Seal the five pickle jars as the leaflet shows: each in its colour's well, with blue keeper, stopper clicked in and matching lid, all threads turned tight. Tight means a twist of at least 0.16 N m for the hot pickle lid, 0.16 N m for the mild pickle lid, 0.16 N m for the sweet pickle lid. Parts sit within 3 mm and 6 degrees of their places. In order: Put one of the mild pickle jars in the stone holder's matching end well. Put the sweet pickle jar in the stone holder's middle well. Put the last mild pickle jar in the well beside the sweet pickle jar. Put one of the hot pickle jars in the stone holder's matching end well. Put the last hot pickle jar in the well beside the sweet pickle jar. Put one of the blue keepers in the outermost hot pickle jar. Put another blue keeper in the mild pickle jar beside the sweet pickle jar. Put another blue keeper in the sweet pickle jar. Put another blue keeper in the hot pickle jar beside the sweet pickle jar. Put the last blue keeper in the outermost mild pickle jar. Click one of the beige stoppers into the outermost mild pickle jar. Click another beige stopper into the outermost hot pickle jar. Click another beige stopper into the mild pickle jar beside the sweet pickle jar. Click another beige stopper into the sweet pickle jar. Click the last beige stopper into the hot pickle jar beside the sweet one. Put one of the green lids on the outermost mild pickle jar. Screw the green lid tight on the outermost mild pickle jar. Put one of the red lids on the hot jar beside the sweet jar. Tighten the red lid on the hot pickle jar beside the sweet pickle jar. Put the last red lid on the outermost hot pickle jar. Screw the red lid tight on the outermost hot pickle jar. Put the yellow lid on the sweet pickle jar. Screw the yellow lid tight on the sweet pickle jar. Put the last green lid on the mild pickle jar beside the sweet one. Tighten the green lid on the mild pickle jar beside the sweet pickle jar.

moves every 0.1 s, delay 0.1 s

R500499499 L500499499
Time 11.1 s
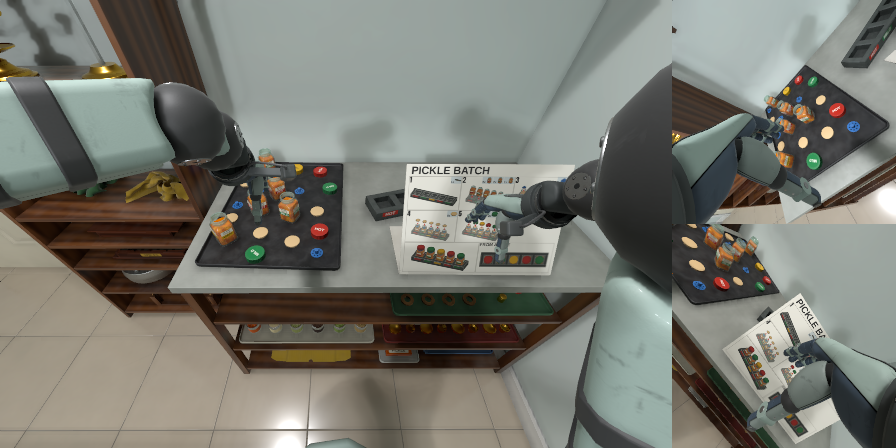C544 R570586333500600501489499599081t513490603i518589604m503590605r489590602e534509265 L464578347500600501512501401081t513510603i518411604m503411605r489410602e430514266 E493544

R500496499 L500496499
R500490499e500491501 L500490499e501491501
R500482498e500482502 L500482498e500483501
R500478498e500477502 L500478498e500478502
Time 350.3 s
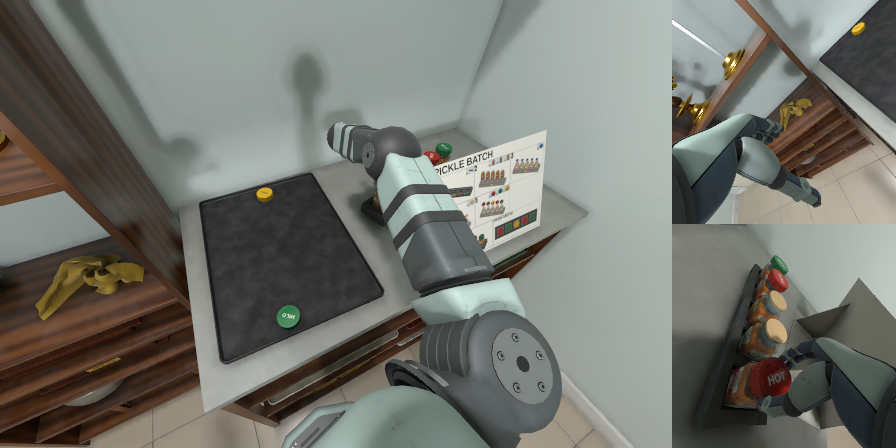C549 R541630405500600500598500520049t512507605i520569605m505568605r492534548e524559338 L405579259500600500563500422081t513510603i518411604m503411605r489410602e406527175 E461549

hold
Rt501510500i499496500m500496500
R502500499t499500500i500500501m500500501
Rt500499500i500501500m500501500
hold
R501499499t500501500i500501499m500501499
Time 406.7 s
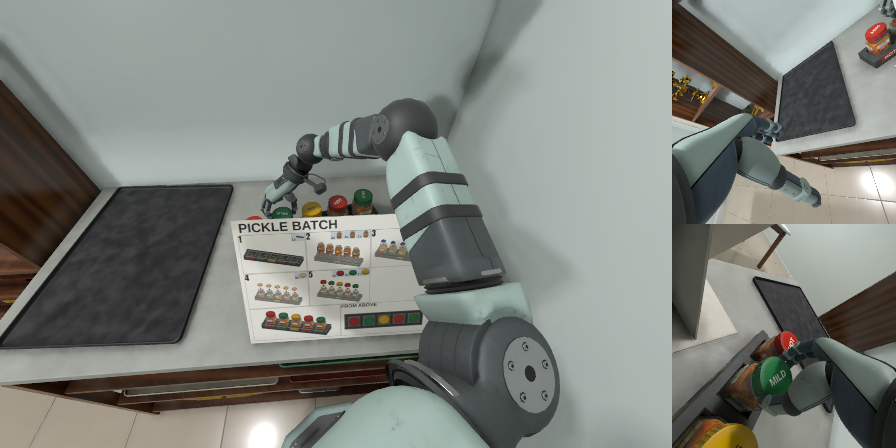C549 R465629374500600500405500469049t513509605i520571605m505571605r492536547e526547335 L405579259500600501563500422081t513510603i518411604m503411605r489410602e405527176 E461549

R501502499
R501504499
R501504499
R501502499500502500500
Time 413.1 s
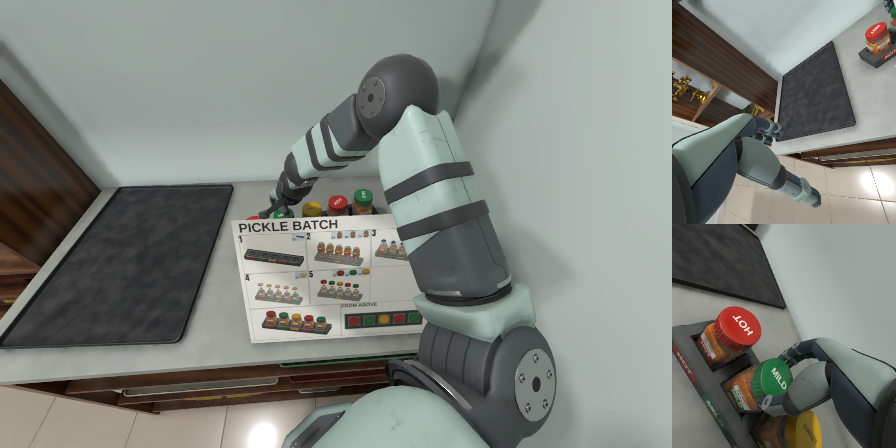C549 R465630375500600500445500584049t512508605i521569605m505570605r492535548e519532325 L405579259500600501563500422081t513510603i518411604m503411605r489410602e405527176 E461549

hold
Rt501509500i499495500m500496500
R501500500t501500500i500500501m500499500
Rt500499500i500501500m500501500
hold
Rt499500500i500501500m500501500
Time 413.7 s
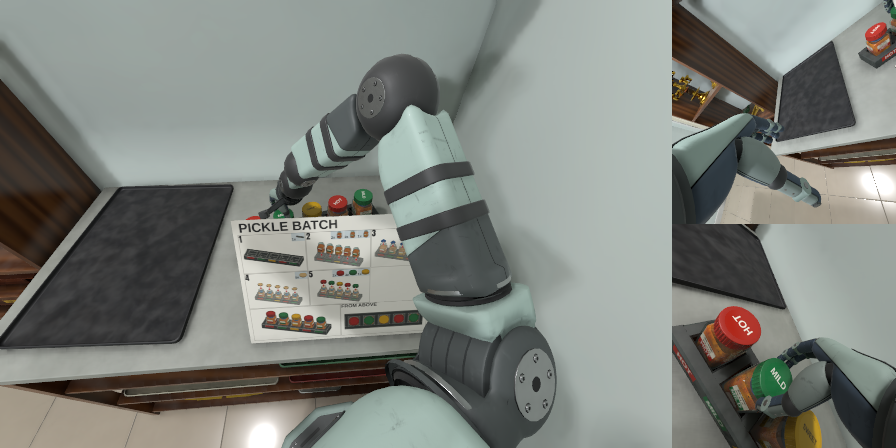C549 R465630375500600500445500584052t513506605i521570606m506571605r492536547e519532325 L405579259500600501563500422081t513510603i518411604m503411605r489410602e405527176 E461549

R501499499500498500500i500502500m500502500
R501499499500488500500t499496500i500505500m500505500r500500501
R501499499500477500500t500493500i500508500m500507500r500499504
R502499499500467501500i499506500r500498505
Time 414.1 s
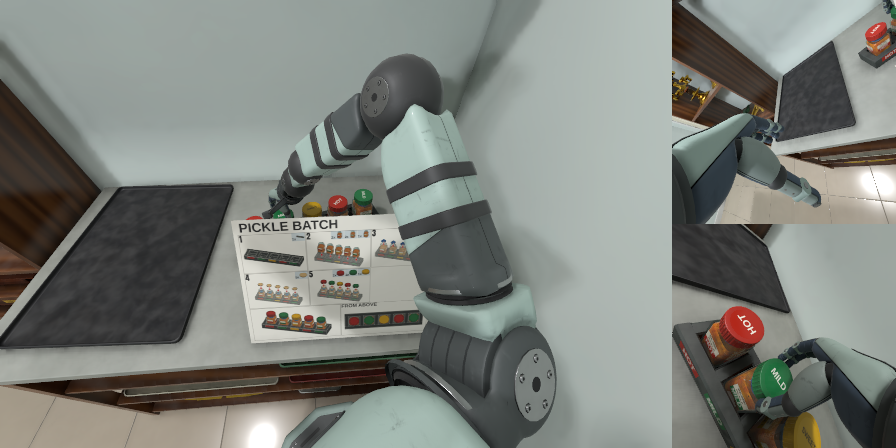C549 R465630375500600500436500577058t512504605i521574606m506574605r492536548e520532325 L405579259500600501563500422081t513510603i518411604m503411605r489410602e406527176 E461549

R502499499500460501500t500498500r500498505
R502500499500457501500r500499504
R501500500500455500500r500500503
R501500500500456500500
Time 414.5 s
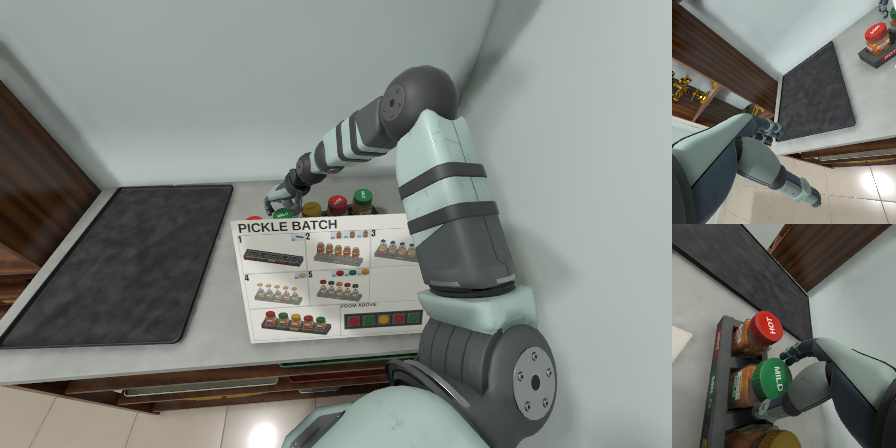C549 R465630375500600500405500531066t512500605i520578606m506578605r492533554e526536330 L405579259500600501563500422081t513510603i518411604m503411605r489410602e405527176 E461549

R501500499500457501500
R501499499500462501500r500500501
R501499499500470500500
R501499499500482500500
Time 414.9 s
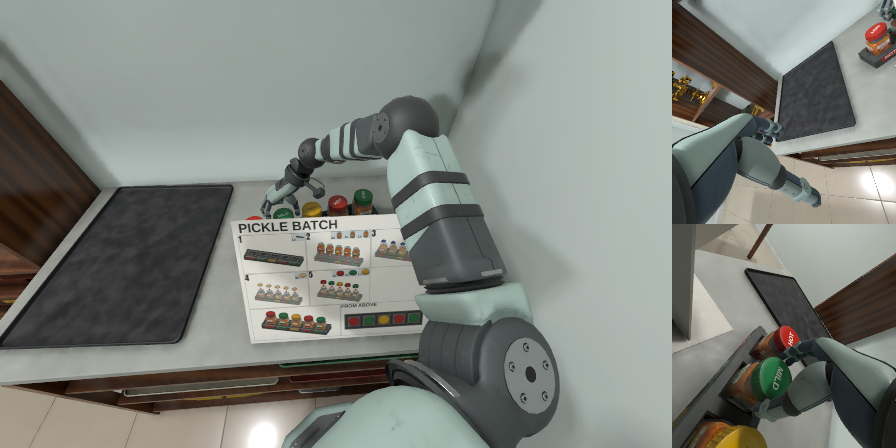C549 R465630375500600500404500473066t512500605i520578606m506579605r492534555e526546335 L405579259500600501563500422081t513510603i518411604m503411605r489410602e405527176 E461549

hold
hold
hold
Rt500502500i500498500m500497500
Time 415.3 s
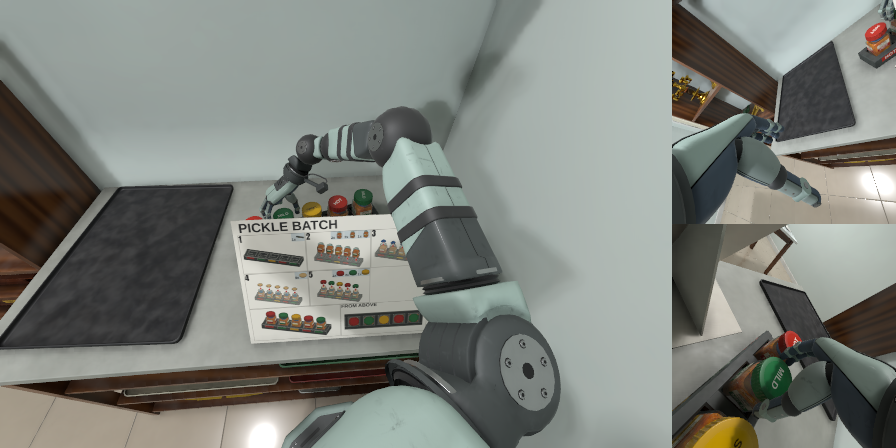C549 R465630375500600500407500463066t512500605i520578606m506579605r492534555e525551336 L405579259500600501563500422081t513510603i518411604m503411605r489410602e405527176 E461549

R501500499t500503500i500497500m500495500
Rt500503500i500496500
Rt500503500i500496500m500495500
Rt500503500i500496500m500495500
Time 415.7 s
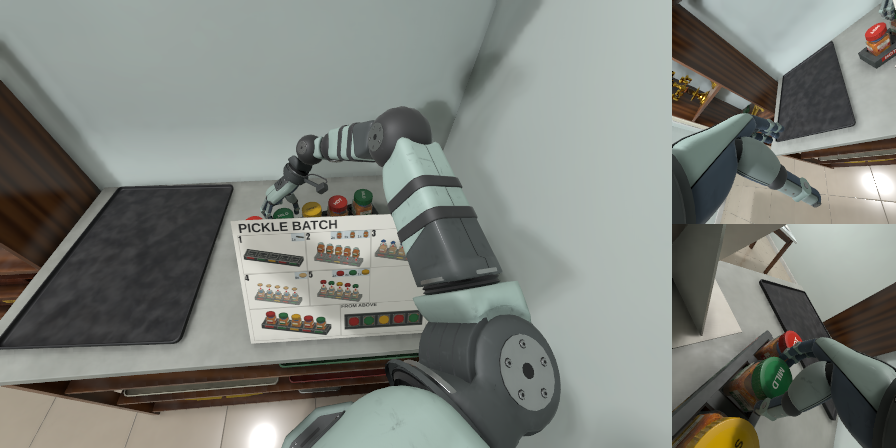C549 R465631375500600500407500463059t513503605i520575606m506574605r492534555e525551336 L405579259500600501563500422081t513510603i518411604m503411605r489410602e405527176 E461549

Rt500503500i500497500m500495500
Rt500503500i500496500m500498500
Rt500503500i500496500m500501500
Rt500503500i500496500m500501500
Ri500499500m500497500
Rt500509500i500496500m500493499r500500498
Rt501516498i499493499m500491498
R501499499500506500500t501517498i499492499r500500497
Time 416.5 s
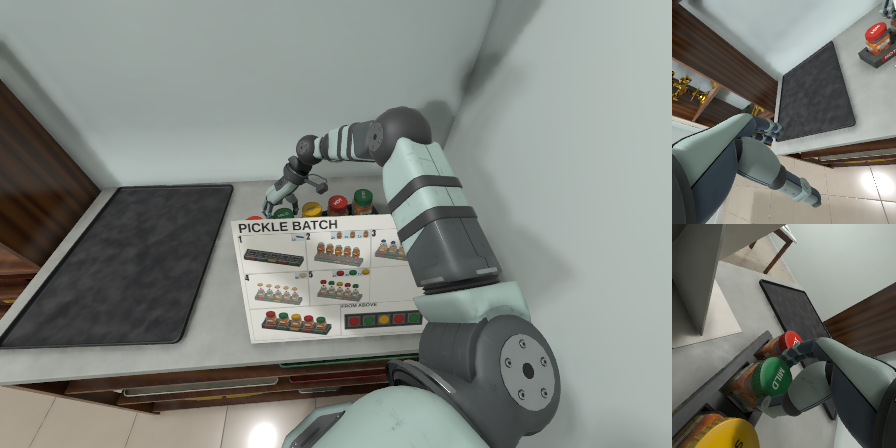C549 R465631375500600500407500463051t513507605i520571606m505570606r492534555e525551336 L405579259500600501563500422081t513510603i518411604m503411605r489410602e405527176 E461549

R501499500500517500500t501517498i499491499m500490498
R501498500500529500500i499490499r500500498
R501498500500538500500r500500498
R501499499500542500500r500500498e506475489
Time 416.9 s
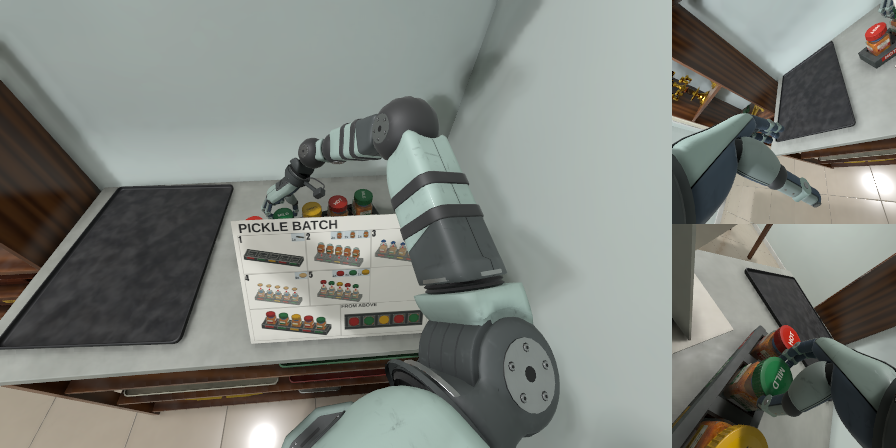C549 R465631375500600500401500485049t513508605i520570605m506570605r492534552e526545334 L405579259500600500563500422081t513510603i518411604m503411605r489410602e405527176 E461549

R501499499500544499500
R501499500500544499500r500500498
R501499500501544499500
R501499500501541500500
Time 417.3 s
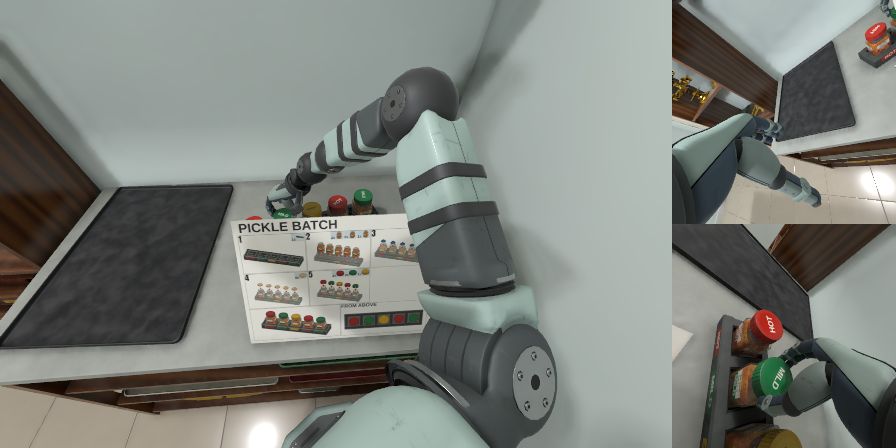C549 R465631375500600499411500545049t513508605i520570605m506570605r492534550e526536330 L405579259500600501563500422081t513510603i518411604m503411605r489410602e405527176 E461549

R502499500501535500500r500501498
R502499500500524500500
R501498500500512500500
hold
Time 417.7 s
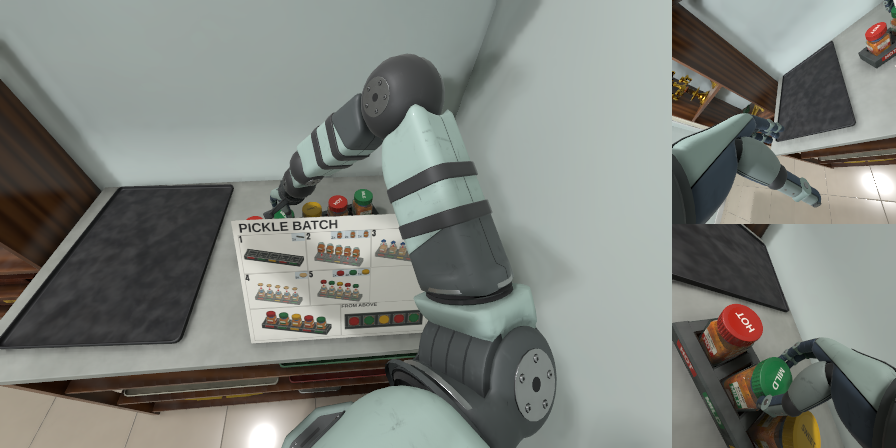C549 R465631376500600500443500582049t513508605i520569605m506569605r492535548e520532325 L405579259500600501563500422081t513510603i518411604m503411605r489410602e406527176 E461549

Ri499491499r500501499
hold
R501499499t500509500i500496500m500495500
R501500499t499500500i499500500m500499500r500499501
Rt500499500i500501500m500501500
Ri500501500
Rt501500500i500501500m500501500
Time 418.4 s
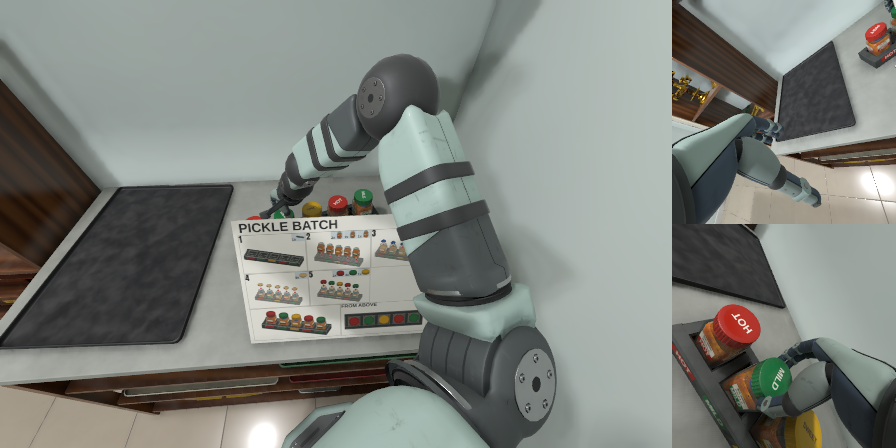C549 R465631376500600500445500584052t513505605i520570605m506570605r492535547e519532325 L405579259500600501563500422081t513510603i518411604m503411605r489410602e405527176 E461549

R501499500t500499500i500501500m500501500
R501499500500494500500t500496500i500506500m500505500
R501499499500483500500t499493500i500509500m500508500r500499504
R501499499500471500500t499495500i500506500r500499505
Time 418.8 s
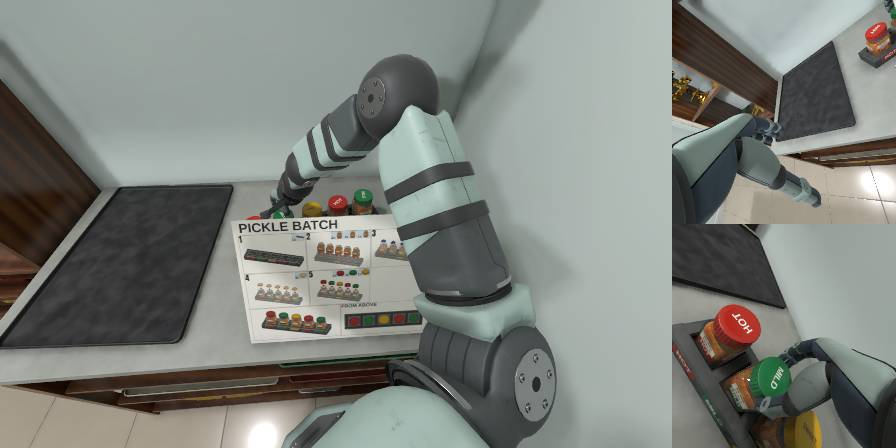C549 R465631376500600500443500582056t513504605i520573605m506572605r492535548e519532325 L405579259500600501563500422081t513510603i518411604m503411605r489410602e405527176 E461549

R501499499500462500500t499498500r500499505
R501500500500458501500m499501500r500500504
R500500500500455501500t500501500
R500499499500455501500
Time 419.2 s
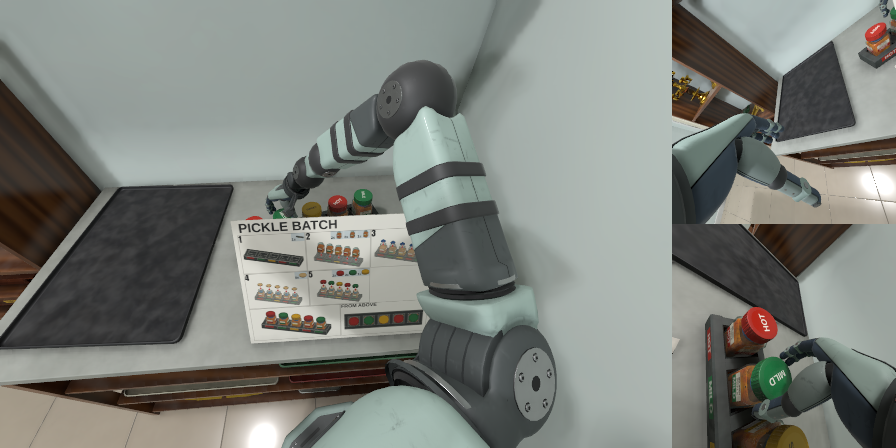C549 R465631375500600500411500545067t512499605i520579605m506579605r492533553e526535329 L405579259500600501563500422081t513510603i518411604m503411605r489410602e405527176 E461549

R501499498500456500500r500500501
R501499499500460500500
R501500499500465501500
R501500499500475501500
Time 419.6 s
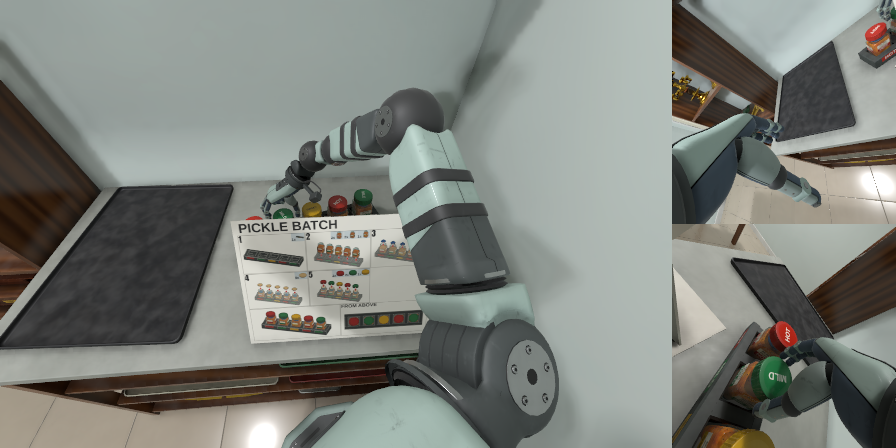C549 R465631375500600500401500484066t513500605i520579605m505579605r492533555e526545334 L405579259500600501563500422081t513510603i518411604m503411605r489410602e405527176 E461549

hold
hold
hold
R501499498500500500500
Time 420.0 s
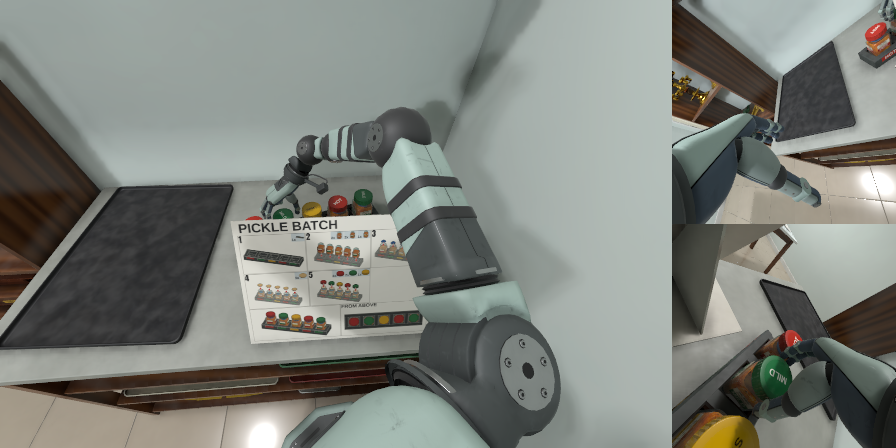C549 R465631375500600500407500463066t513500605i520579605m505579605r492533555e525551336 L405579259500600500563500422081t513510603i518411604m503411605r489410602e405527176 E461549

Rt500503500i500496500m500497500
Rt500504500i500495500m500495500
Rt500504500i500495500
R500499499t500504500i500495500m500495500
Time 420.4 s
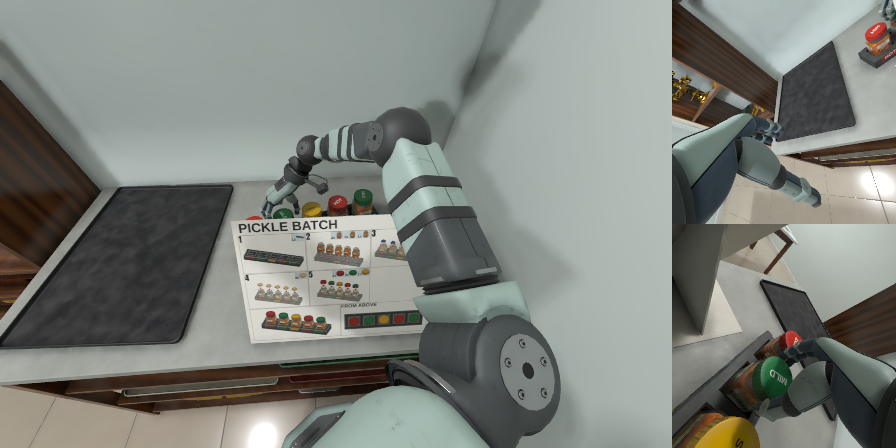C549 R465631375500600500407500463061t513502605i520575605m505576605r492533555e525551336 L405579259500600501563500422081t513510603i518411604m503411605r489410602e405527176 E461549

Rt500504500i500495500m500495500
Rt500504500i500495500m500495500
Rt500504500i499500500m500495500
Rt500502500i499499500m500499500
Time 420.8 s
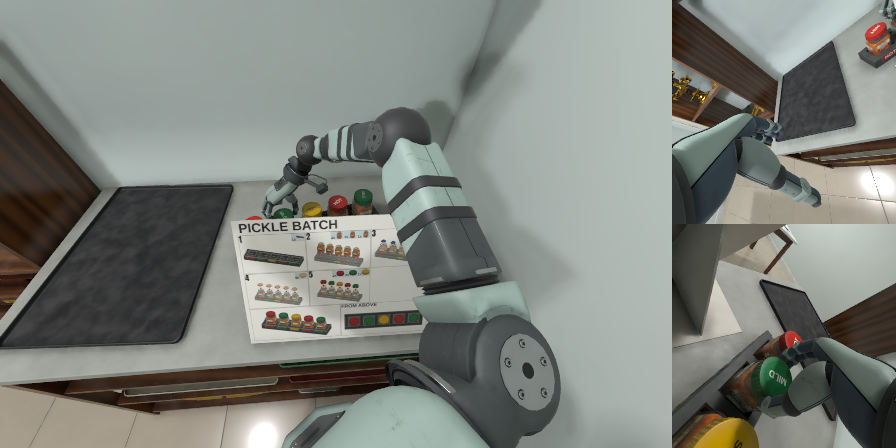C549 R465631375500600500407500463052t513506605i520571605m505570606r492533555e525551336 L405579259500600501563500422081t513510603i518411604m503411605r489410602e405527176 E461549

Rt500509500i499495500m500496499r500501499
Rt501515499i500491500m500493499r500500497
R501499499500506500500t501517498i500490499m500492498
R501500500500517500500t501518498i499490499m500491498r500500498
R502500500500529500500m500490498r500500498
R502499500500538499500r500500498e508474490
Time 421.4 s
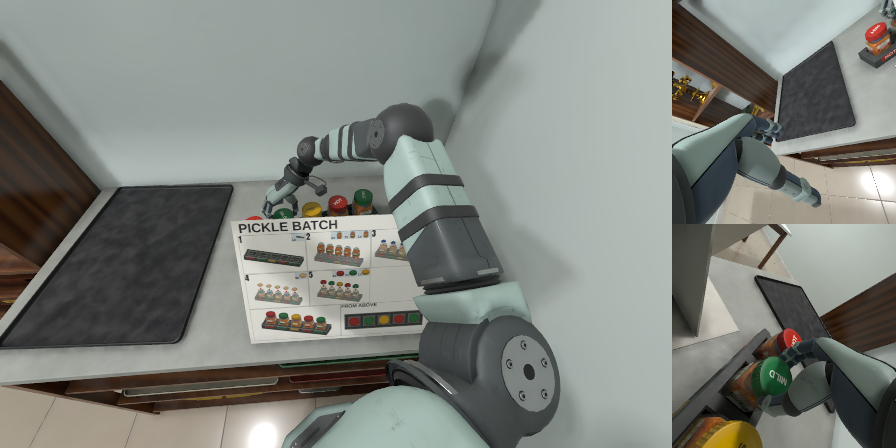C549 R465631375500600500404500473049t513508605i520570605m505570605r492534552e525548335 L405579259500600500563500422081t513510603i518411604m503411605r489410602e405527176 E461549

R502500499500543499500r500500498
R502500499500545500500
R502500499500545500500m500491498r500500498
R502500500500544499500
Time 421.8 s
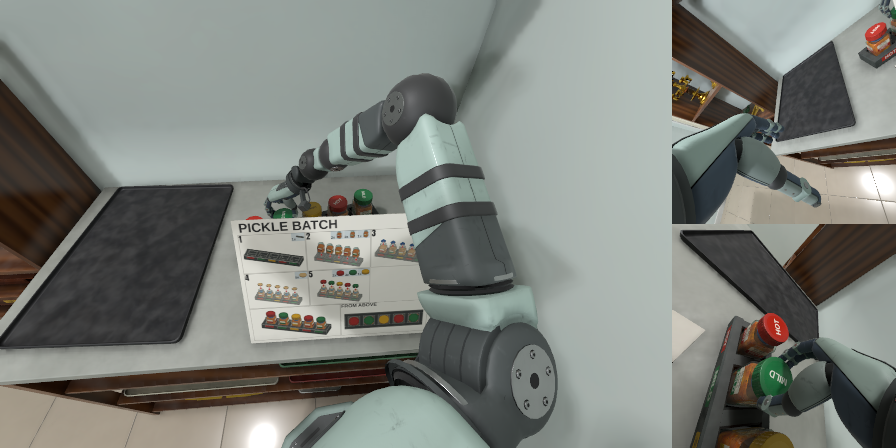C549 R465631375500600500405500531049t512508605i520570605m505570605r492534550e528537331 L405579259500600501563500422081t513510603i518411604m503411605r489410602e405527176 E461549

R502500499500540499500
R502500499500535500500r500501499
R502500499500525500500
R502500500500512500500
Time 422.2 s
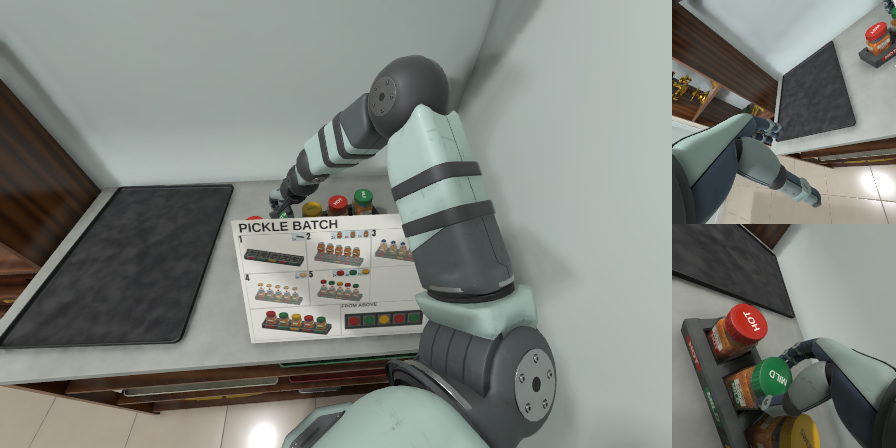C549 R465631375500600500437500578049t513508605i520570605m505569605r492534548e521532326 L405579259500600501563500422081t513510603i518411604m503411605r489410602e406527176 E461549

hold
Rm500491499r500501499
hold
Rt500509500i500495500m500496500
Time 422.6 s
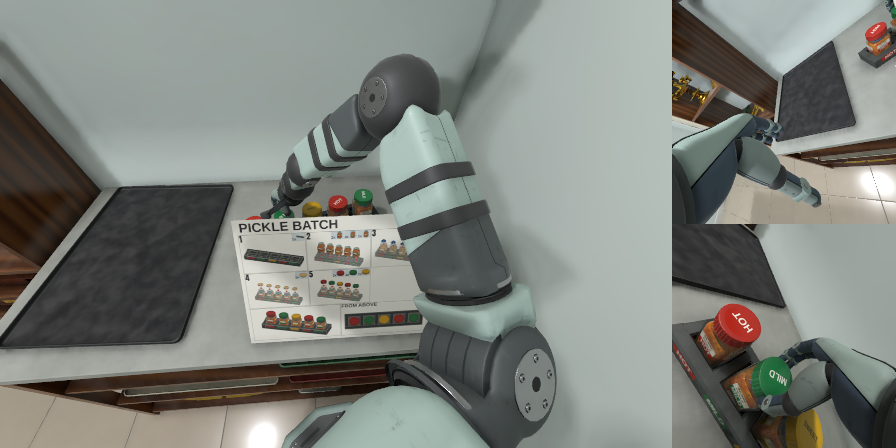C549 R465631375499600500446500584049t513508605i520570605m505569605r492535548e519532325 L405579259500600501563500422081t513510603i518411604m503411605r489410602e405527176 E461549

R501501499t499500500i500499500m500500499r500499501
Rt500499500i500501500m500501500
hold
Rt500499500i500501500m500501500
R501499500i500501500m500501500
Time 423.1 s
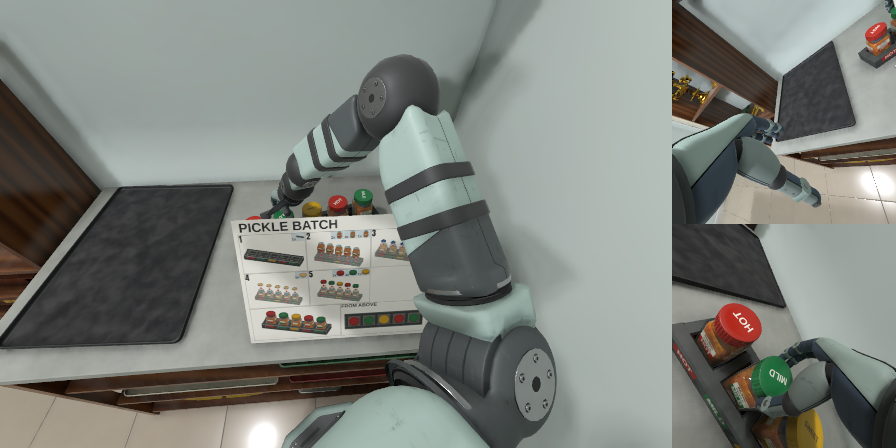C549 R465631375500600500446500584053t513506605i521572605m505571605r492535548e519532325 L405579259500600501563500422081t513510603i518411604m503411605r489410602e405527176 E461549

R501498499500494500500t500495500i499505500m500505500
R500498499500483500500t500494500i499508500m500507500r500499503
R500498499500471500500i499506500r500499505
R500499500500462500500t500498500i500502500r500499505
